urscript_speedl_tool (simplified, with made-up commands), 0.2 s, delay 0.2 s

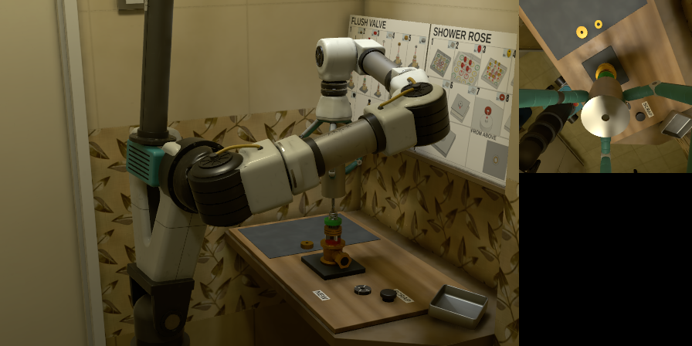R 162 493 1647, 0 100 0, 79 0 -62, 50, tips 0 -31 174, 28 16 175, -26 16 175. Camera 727, -1 27 96, 100 2 0

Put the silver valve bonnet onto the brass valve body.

speedl(in_tool([0.000, 0.000, 0.045, 0.00, 0.00, 0.00]), a=5)
rq_move(204)
set_thumb([0.000, 0.000, 0.000])
set_index([0.000, 0.000, 0.000])
set_middle([0.000, 0.000, 0.000])
